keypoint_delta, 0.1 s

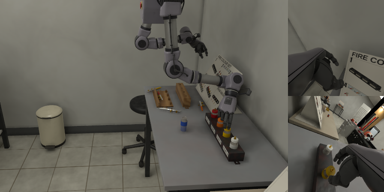R 433 710 1224, 0 100 0, -43 0 -90, 44, tips 15 17 124, 23 76 125, 5 77 126, -11 40 66, -27 37 59. L 438 573 1961, 38 88 -27, -58 0 -81, 28, tips 15 -17 125, 23 -76 126, 5 -43 74, -11 -40 66, -27 -38 59. Base. Camera 826, 1 42 91, 100 -1 0

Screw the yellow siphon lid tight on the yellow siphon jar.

R500521500502500504498500496t500500500i500501500m500500500r500501500l500500500 L500500500503500503498500496t500500500i500500500m500500499r500500500l500500500 B500500500
